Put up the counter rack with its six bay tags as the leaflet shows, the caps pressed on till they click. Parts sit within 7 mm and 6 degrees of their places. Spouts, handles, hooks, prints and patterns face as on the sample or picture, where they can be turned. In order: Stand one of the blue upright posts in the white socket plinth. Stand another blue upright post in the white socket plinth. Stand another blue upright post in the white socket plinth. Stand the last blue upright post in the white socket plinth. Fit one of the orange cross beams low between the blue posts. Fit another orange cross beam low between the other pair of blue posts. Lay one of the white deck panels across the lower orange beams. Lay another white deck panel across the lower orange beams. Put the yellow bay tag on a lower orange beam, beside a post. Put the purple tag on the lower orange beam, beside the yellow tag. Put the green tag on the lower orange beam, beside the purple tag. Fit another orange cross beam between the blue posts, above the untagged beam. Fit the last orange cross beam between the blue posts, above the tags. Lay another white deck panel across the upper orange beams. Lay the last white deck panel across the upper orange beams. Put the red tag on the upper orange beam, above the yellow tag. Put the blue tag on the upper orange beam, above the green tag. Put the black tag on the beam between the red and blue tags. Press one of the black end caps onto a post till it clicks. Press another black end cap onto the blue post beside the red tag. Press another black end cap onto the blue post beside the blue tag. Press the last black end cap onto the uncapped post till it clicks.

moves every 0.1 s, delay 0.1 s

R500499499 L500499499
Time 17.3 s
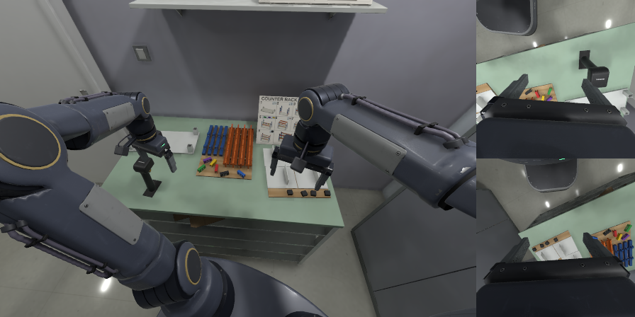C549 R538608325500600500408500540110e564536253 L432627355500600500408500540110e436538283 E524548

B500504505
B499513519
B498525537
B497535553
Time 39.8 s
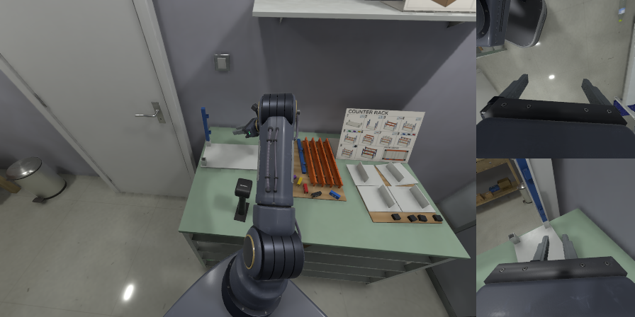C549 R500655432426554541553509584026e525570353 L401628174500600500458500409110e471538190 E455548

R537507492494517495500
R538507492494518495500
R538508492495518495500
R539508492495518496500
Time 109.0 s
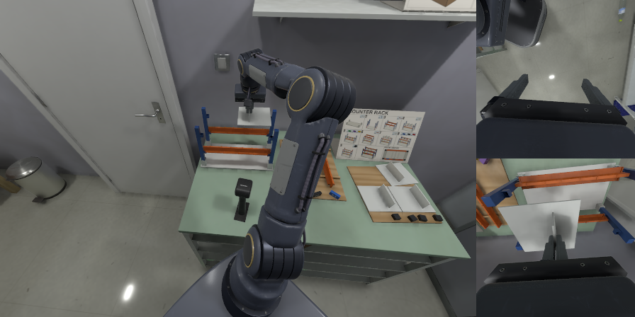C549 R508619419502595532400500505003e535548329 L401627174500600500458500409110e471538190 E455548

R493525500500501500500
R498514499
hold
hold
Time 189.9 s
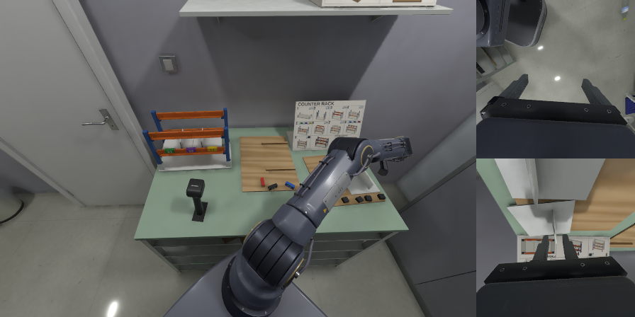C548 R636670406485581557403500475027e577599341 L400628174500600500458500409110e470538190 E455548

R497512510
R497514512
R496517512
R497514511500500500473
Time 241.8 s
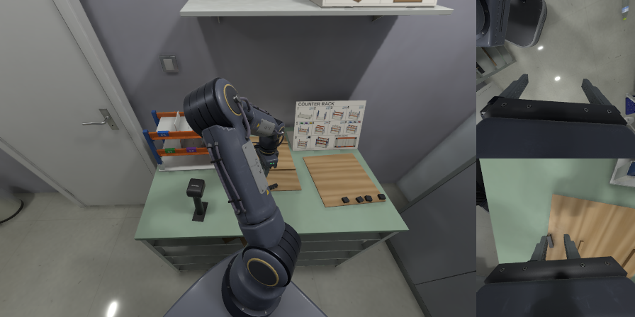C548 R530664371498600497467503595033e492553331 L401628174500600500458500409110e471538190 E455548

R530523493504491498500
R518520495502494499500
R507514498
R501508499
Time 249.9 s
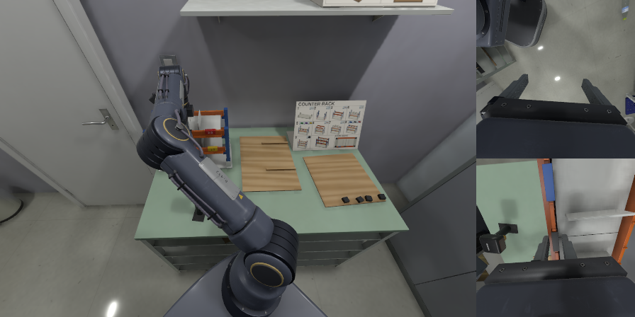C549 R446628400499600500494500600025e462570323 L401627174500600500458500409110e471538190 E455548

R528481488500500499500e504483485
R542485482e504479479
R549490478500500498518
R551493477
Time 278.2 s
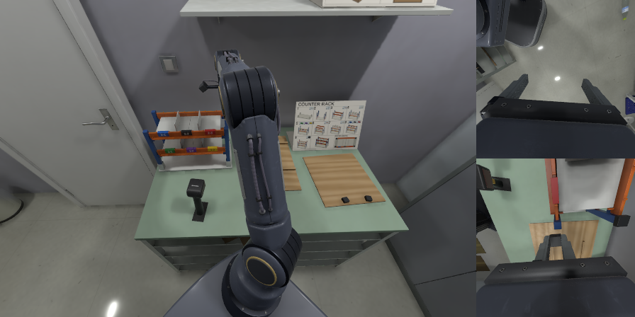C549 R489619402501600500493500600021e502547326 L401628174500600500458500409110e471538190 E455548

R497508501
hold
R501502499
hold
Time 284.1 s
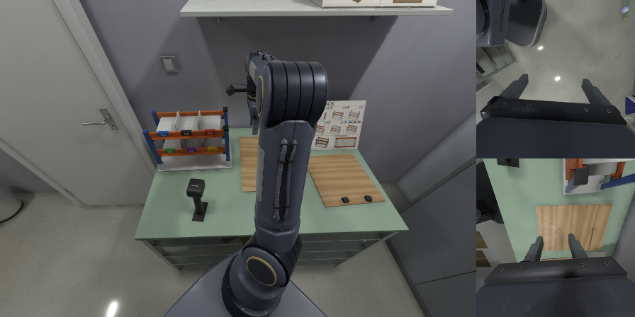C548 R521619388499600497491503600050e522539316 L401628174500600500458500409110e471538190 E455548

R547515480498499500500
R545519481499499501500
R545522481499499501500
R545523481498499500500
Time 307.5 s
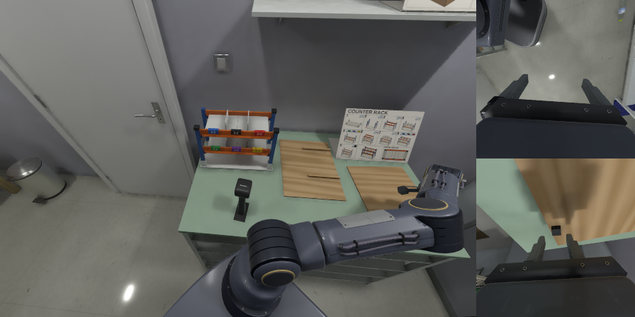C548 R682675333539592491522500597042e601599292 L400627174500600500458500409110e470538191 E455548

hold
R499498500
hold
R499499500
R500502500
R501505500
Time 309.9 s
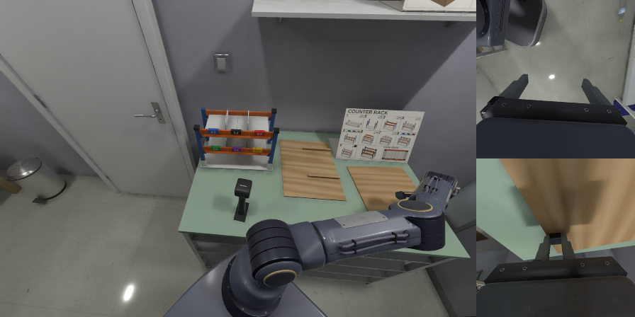C548 R686684333539592491523500597022e602608295 L400627174500600500458500409110e470538191 E455548

R497484500
R492475502500498499500
R483471506500496500500
R469471513500493500500
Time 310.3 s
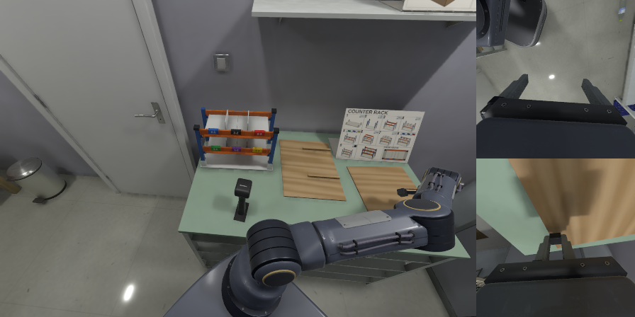C548 R681674335540591492519500598022e601600292 L400627174500600500458500409110e470538191 E455548

R458476518500491500500
R452480519500490500500
R449479520500489501500
R448479520500489501500
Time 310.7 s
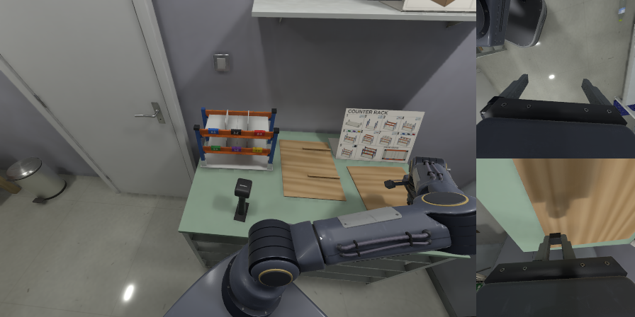C548 R661666343541591498504500600022e596583287 L401627174500600500458500409110e470538191 E455548

R449479520500489500500
R449480521500489500500
R449479521500489501500
R450480520500490501500
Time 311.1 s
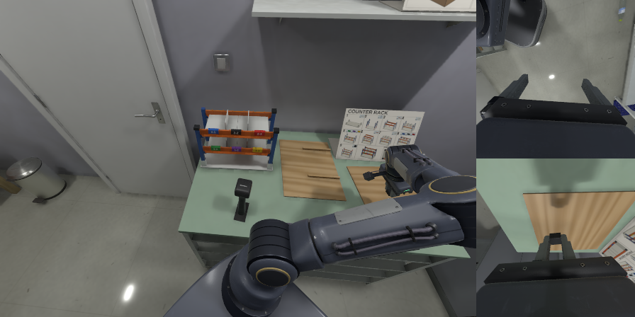C548 R640657351540591505488500599022e588569286 L401627174500600500458500409110e470538191 E455548

R450480521500489500500
R450480520500489500500
R450479521500489501500
R451480520500490501500e482482503
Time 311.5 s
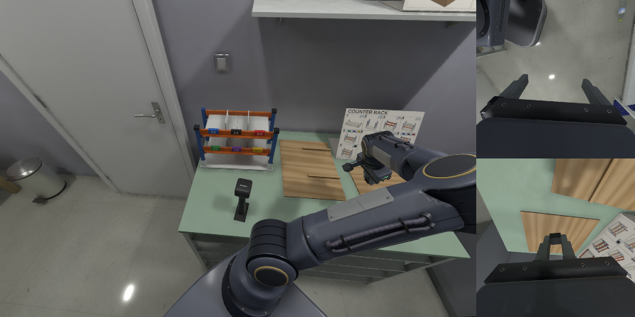C548 R622650359539591510475500597022e579558288 L401627174500600500458500409110e470538191 E455548

R450480521500489500500e482483503
R449480520500489500500e481483504
R449480520500489500500e481484505
R449480520500489500500e482486506
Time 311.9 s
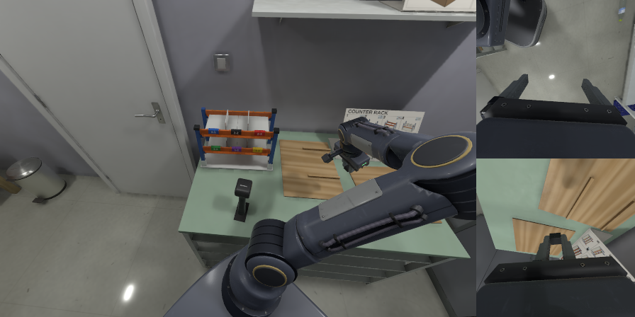C548 R601642367537591516460500592022e571551289 L401628174500600500458500409110e470538191 E455548

R449480521500489500500e484489506
R449480520500489501500e486491506
R449479520500489501500e488492507
R451480519500490500500e489494509
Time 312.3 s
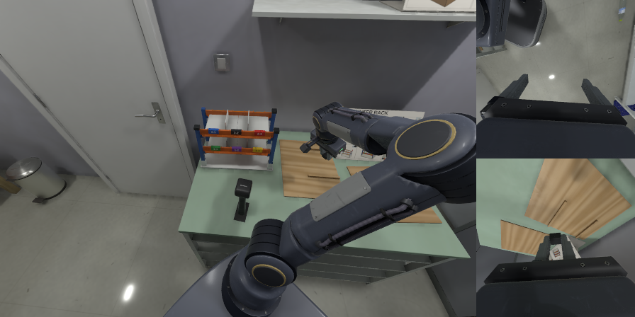C548 R577633377534591523444500583022e565547292 L401628174500600500458500409110e470538191 E455548

R449480520500489500500e489495511
R449480520500489500500e487495513
R449480521500489500500e484493514
R450480520500489500500e480492515
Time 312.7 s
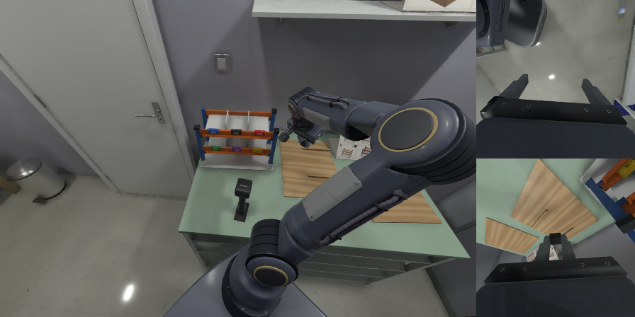C548 R558625384531591527433501574022e559544298 L401628174500600500458500409110e470538191 E455548

R450480520500489500500e475491514
R449480520500489501500e466488513
R449481520500489501500
R450481521501489500500e428482506
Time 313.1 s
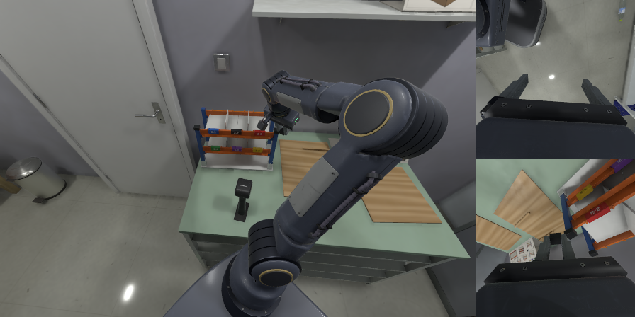C548 R537617392525592531422500563022e543539303 L401628174500600500458500409110e470538190 E455548

R450483522501489500500e430489507
R450487524500489500500
R452491525500489501500
R451494526500489501500
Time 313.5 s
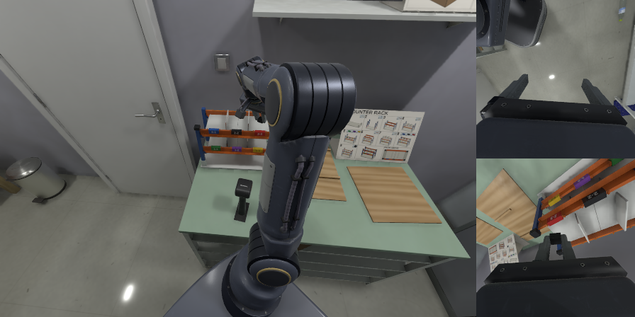C548 R516611402521591535413501550022e518536308 L401628174500600500458500409110e471538191 E455548

R451496527500489500500
R451500529500489500500
R452502531501489501500
R453504532501489501500
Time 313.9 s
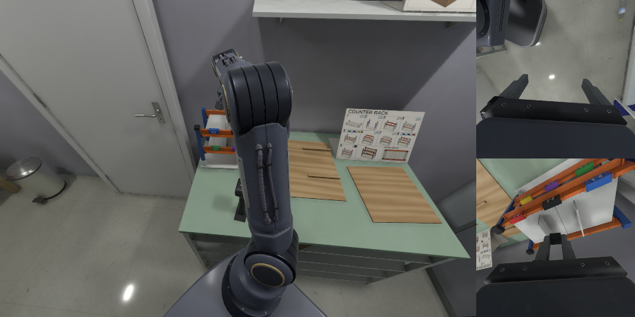C548 R495611415515591538406501535022e503542318 L401628174500600500458500409110e471538190 E455548

R454505532501489500500
R454506532501489500500
R454506532500489500500
R455505531500489501500
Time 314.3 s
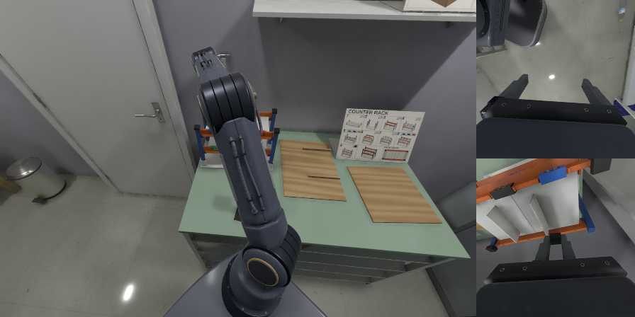C549 R476614428509591539402501520022e492553330 L401628174500600501458500409110e471538190 E455548

R456505531501490501500
R464508524501492500500
R474512517501494500500
R487512509501496501500
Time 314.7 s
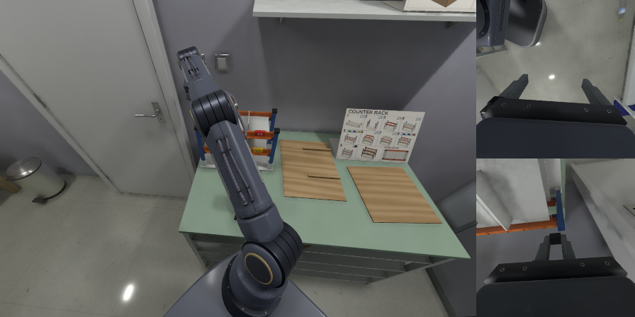C549 R460618438504591540400501508022e485567342 L401628174500600500458500409110e471538190 E455548

R497509503
R501504499
hold
hold
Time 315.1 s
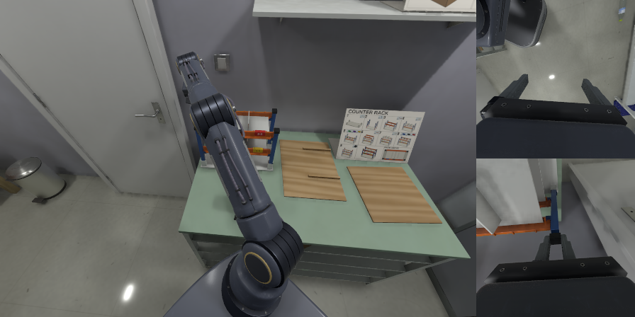C549 R459621439503591541400500506022e485568342 L401628174500600500458500409110e471538190 E455548

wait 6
R501499499
R502499499
hold
hold
hold
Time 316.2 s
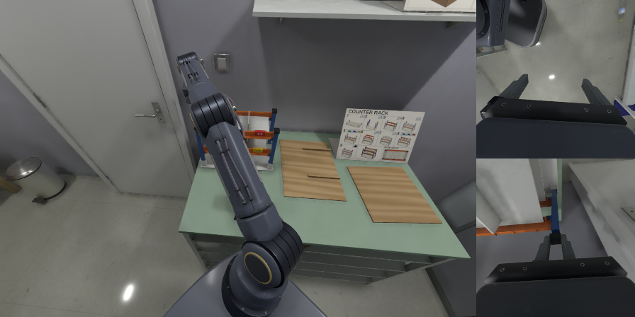C549 R459621439503591541400500506022e485568342 L401628174500600500458500409110e471538190 E455548

R500500498
R500501497
R500502497
R501504497
R501506498
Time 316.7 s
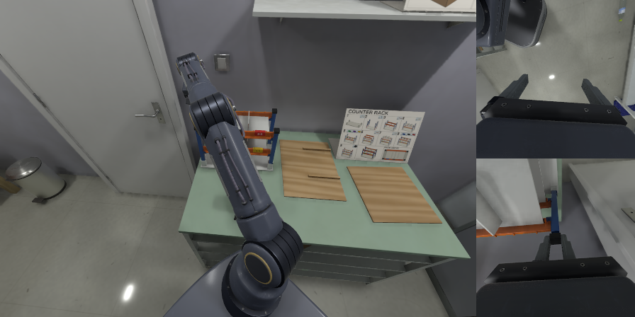C549 R459622438503591541400500506022e485567341 L401628174500600500458500409110e471538190 E455548

R501507499
R500507499
R501505499
R501502499
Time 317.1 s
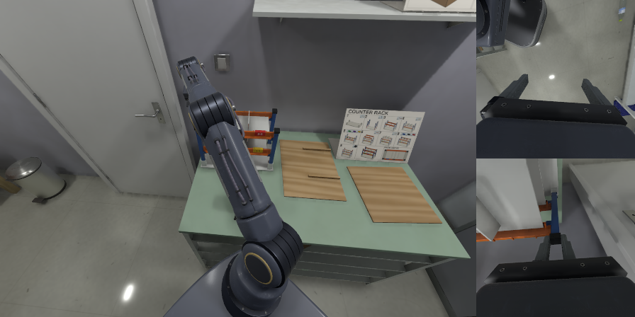C549 R459625438502591541400500506022e485567341 L401628174500600500458500409110e471538190 E455548

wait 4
R501503500
R501505500499500500500
R501508500498500500500
R501512500497500500500
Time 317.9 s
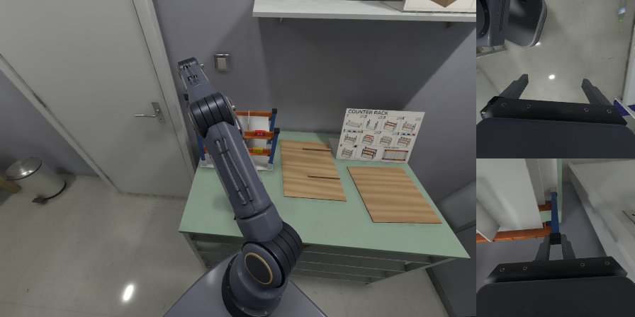C548 R459625439502591541400500506022e485567342 L401628174500600500458500409110e471538191 E455548

R501513501
R502514501497500499500
R502514501
hold
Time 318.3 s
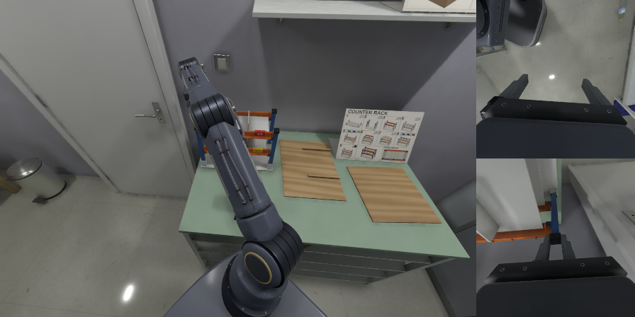C548 R459625439502592540400500506022e485569343 L401628174500600501458501409110e471538191 E455548

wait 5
R502516500
R502518500497501499500
R502522501496501499500
R502526501
R502528501495500499500
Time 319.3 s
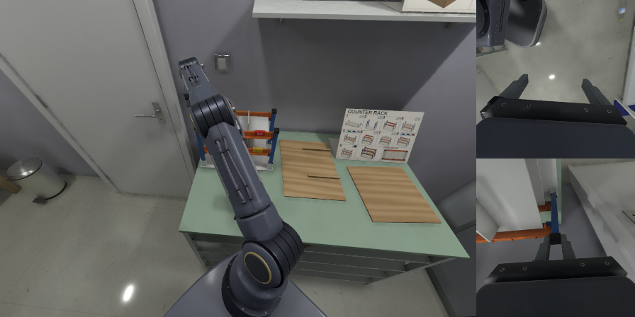C548 R459625440502592540400499506022e485569344 L401628174500600501458501409110e471538192 E455548

R502530502
hold
R502530501
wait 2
R500502503500500500500
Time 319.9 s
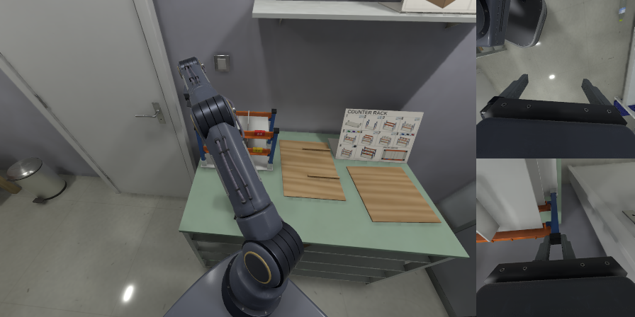C548 R459625441502592540400499506022e485570345 L401628175500600501458501409110e471538192 E455548

hold
L500499501
hold
hold
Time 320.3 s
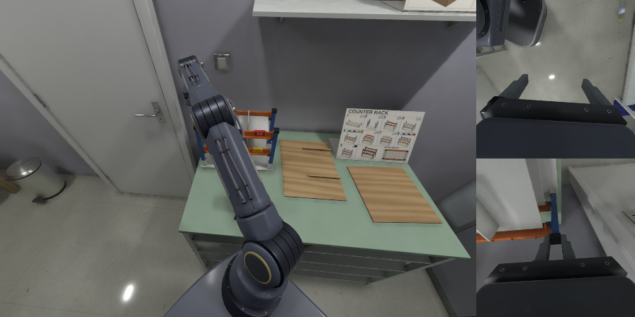C548 R459625439502592539400500506022e485570344 L401627174500600500458500409110e471538191 E455548

hold
hold
hold
R501503502501500500517
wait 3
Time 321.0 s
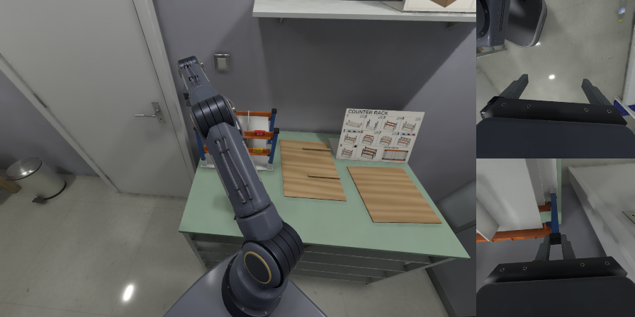C548 R459625440502592539400500506032e485570344 L401628174500600500458500409110e471538191 E455548

R500499500
hold
R500497499
R501494498
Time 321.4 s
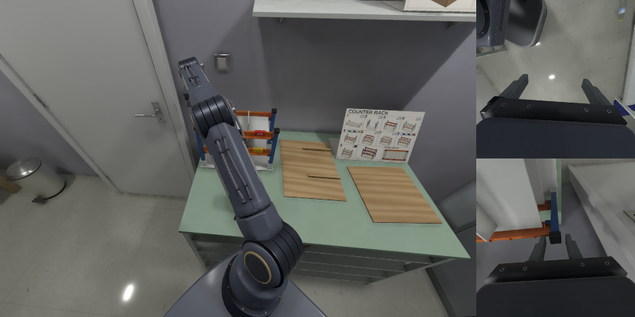C549 R459626440502592539400500506039e485570343 L401628174500600500458500409110e471538190 E455548

R502489496500500500532
R507482491
R514478484
R524477474
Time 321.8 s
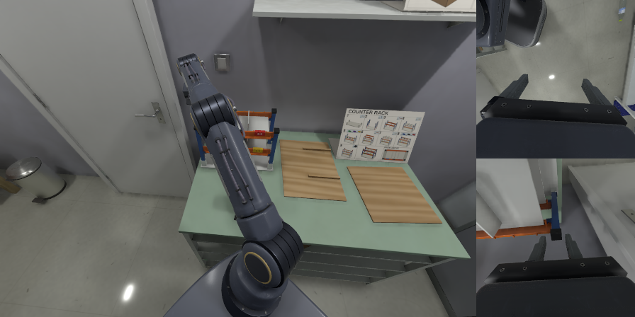C549 R461620437502592539400500506044e487564339 L401628174500600500458500409110e471538190 E455548

R532480466
R537481463
R537482463
R538482462
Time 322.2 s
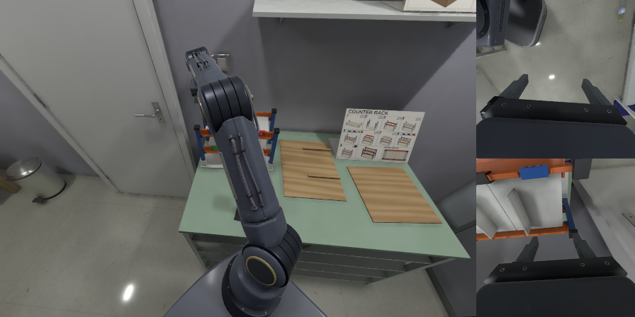C549 R474612424502592540400500506071e499547325 L401628174500600500458500409110e471538190 E455548

R537482463
R535483465
R532484468
R525488475
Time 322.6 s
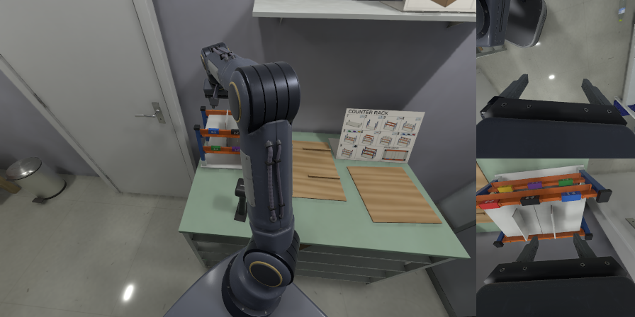C548 R489605409502592540400499506071e516538312 L401628174500600500458500409110e471538190 E455548

R516493485
R507496493
hold
hold
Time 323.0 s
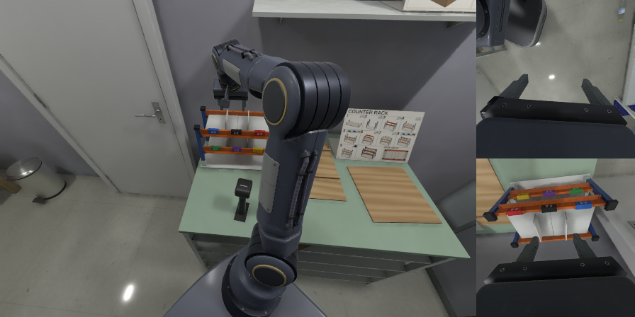C548 R494602404502592539400500506071e522537309 L401628174500600500458500409110e471538191 E455548

hold
hold
hold
hold
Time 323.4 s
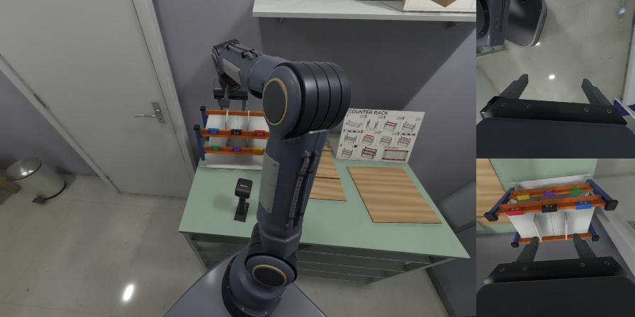C548 R494602404502592539400500506071e522537309 L401628174500600500458500409110e471538190 E455548

hold
hold
hold
hold
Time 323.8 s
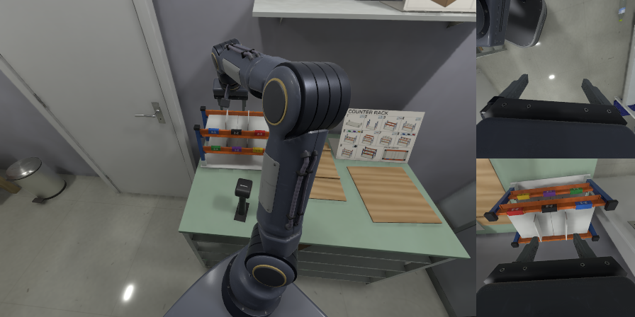C548 R494602404502592539400500506071e522537309 L401628174500600500458500409110e471538190 E455548

hold
hold
hold
hold
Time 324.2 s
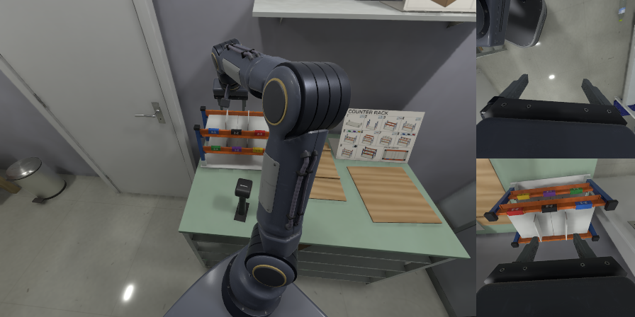C548 R494602404502592539400500506071e522537309 L401628174500600500458500409110e471538190 E455548

done
